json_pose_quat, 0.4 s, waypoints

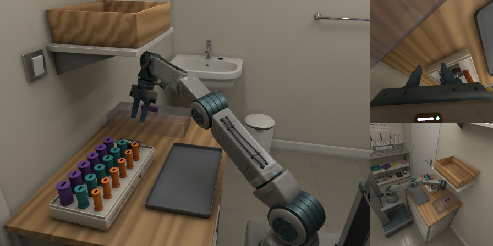R 626 -357 940, 19 30 -94, -84 53 0, 45. Base. Camera 234 599 1450, 18 -87 -46, -98 -21 1
{"arm": {"position": [0.626, -0.357, 0.940], "rotation": [0.157, -0.474, 0.862, 0.088], "gripper": 0.045}, "base": [0.000, 0.000, 0.000]}

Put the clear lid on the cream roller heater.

{"arm": {"position": [0.631, -0.417, 0.947], "rotation": [0.292, -0.301, 0.903, 0.097]}}
